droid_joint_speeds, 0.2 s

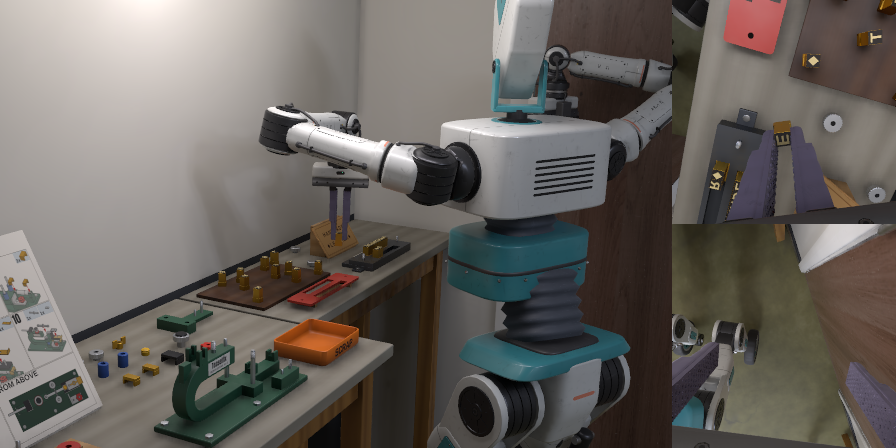R joints 10 115 20 125 -52 98 -139, 280 -340 240, 0 0 -100, 0 -100 0, 128. L joints 105 36 -102 100 -80 84 -156, 468 148 87, 2 -1 -100, 62 78 1, 14. Torso joints 333. Base. Camera -1238 1365 632, 79 -56 -24, -57 -82 2

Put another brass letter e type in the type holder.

[0.00, -0.01, 0.00, 0.00, 0.00, 0.00, 0.00, 0.00, -0.14, -0.74, 0.18, -0.39, 0.03, 0.00, -0.46, 1.00, 0.000, 0.000, 0.000, 0.00]
